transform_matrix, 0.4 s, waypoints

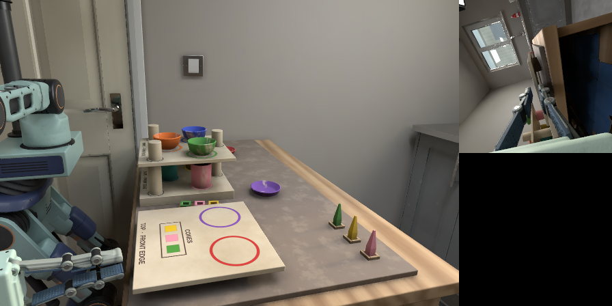R 252 -597 44, 99 17 -2, -2 0 -100, 18. Base. Camera 317 -1043 366, 27 91 -30, 96 -28 2
matrix: 0.168 -0.019 0.986 0.252 -0.986 -0.002 0.168 -0.597 -0.001 -1.000 -0.019 0.044; gripper: 0.018
base: 0.000 0.000 0.000

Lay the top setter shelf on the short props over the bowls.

matrix: 0.169 -0.020 0.985 0.319 -0.986 -0.003 0.169 -0.587 -0.001 -1.000 -0.020 0.042
